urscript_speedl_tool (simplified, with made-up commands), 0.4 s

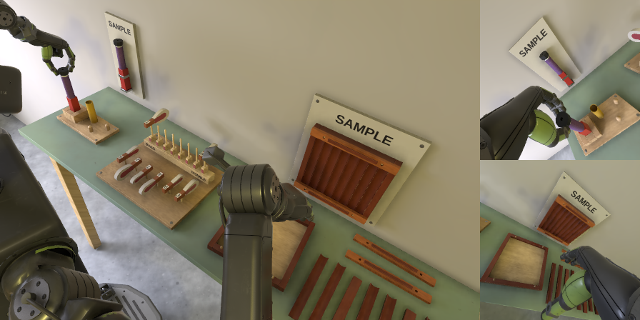R 112 513 352, 1 100 0, 74 0 67, 96, tips 15 -12 123, 21 106 124, 4 106 125, -13 107 122, -28 104 102. L -527 566 944, 1 100 0, -64 0 -77, 24, tips 15 -26 124, 24 -66 125, 6 -65 125, -10 -42 56, -22 -41 51. Base. Camera 772, 6 70 71, 100 -9 0

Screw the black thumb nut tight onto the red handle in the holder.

right: speedl(in_tool([0.001, 0.000, 0.000, 0.00, 0.00, 0.00]), a=5)
right: rq_move(0)
right: set_thumb([0.000, 0.000, 0.000])
right: set_index([0.000, 0.000, 0.000])
right: set_middle([0.000, 0.000, 0.000])
right: set_ring([0.000, 0.000, 0.000])
right: set_little([0.000, 0.000, 0.000])
left: speedl(in_tool([-0.005, 0.001, 0.001, -0.01, 0.00, 1.90]), a=5)
left: rq_move(230)
left: set_thumb([0.001, 0.005, 0.001])
left: set_index([0.000, -0.002, 0.000])
left: set_middle([0.000, -0.003, 0.000])
left: set_ring([0.000, 0.000, 0.000])
left: set_little([0.000, 0.000, 0.000])
set_base([0.000, 0.000, 0.000])
